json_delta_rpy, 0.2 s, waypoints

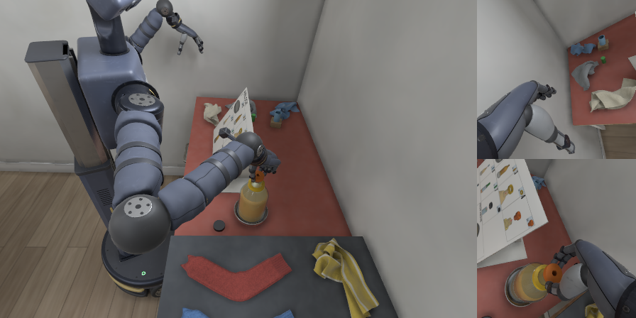R 383 -354 981, 0 0 -100, 92 38 0, 32, tips 16 21 124, 24 68 125, 5 68 125, -10 43 56, -22 42 51. L 406 455 1081, 0 0 -100, -100 0 0, 96, tips 15 12 123, 21 -106 124, 4 -106 125, -13 -107 122, -28 -104 102. Base. Camera 41 -807 1572, 36 63 -69, 90 -42 8

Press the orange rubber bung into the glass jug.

{"right": {"position": {"x": 0.0, "y": 0.0, "z": -4.5}, "rotation": {"roll": -0.1, "pitch": -0.2, "yaw": 0.1}, "grip": 0.17, "thumb": {"thumb_x": 4.1, "thumb_y": 45.3, "thumb_z": -19.0}, "index": {"index_x": -3.5, "index_y": -24.3, "index_z": -9.0}, "middle": {"middle_x": 0.0, "middle_y": -20.0, "middle_z": -9.0}, "ring": {"ring_x": -0.1, "ring_y": 0.2, "ring_z": -0.1}, "little": {"little_x": 0.8, "little_y": -0.9, "little_z": 0.0}}, "left": {"position": {"x": 0.4, "y": 0.2, "z": 0.5}}, "base": {"forward": 0.0, "left": 0.0, "turn_left": 0.1}}
